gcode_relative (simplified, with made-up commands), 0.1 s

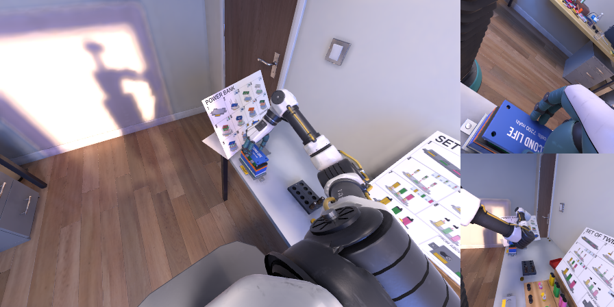R 420 -399 119, 1 1 -100, 8 100 1, 41, tips 14 19 124, 23 73 125, 6 76 125, -10 43 56, -22 42 51. Base. Head -32 47. Camera 76 -48 646, 55 -36 -75, -53 -85 2

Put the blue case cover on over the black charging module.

G91 G1 X-0.4 Y0.8 Z-0.9 A0.0 B0.0 C0.0 S26.6
